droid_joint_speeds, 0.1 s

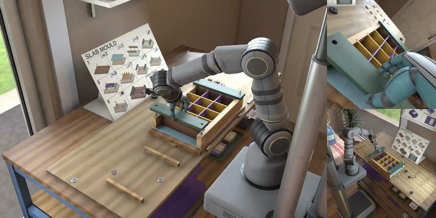R joints -49 9 -35 115 -34 71 119, 407 -13 132, 0 -2 -100, 0 -100 2, 44, tips 13 10 104, 18 66 105, 3 66 105. Torso joints 541. Base. Camera -187 883 879, 49 -67 -56, -81 -59 -1

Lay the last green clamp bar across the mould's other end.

[0.01, 0.01, 0.00, 0.02, 0.00, -0.03, 0.01, 0.64, 0.000, 0.000, 0.000, 0.000, 0.000, 0.000, 0.000, 0.000, 0.000, 0.000, 0.000, 0.000, 0.00]
